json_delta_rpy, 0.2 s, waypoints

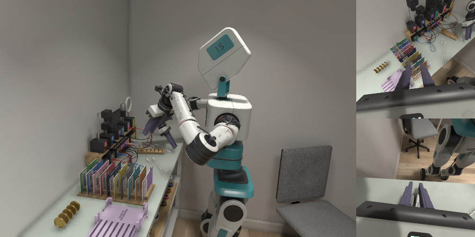R 350 -390 47, -57 8 -82, 13 99 0, 21. L 408 212 370, 47 -33 -82, -57 -82 0, 30. Base. Camera 162 1278 767, 10 -95 -29, -99 -12 5

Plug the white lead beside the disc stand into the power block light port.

{"right": {"position": {"x": 0.9, "y": -2.5, "z": -10.0}, "rotation": {"roll": -0.2, "pitch": -0.3, "yaw": 0.1}}, "left": {"position": {"x": 0.2, "y": -0.8, "z": 0.1}}}
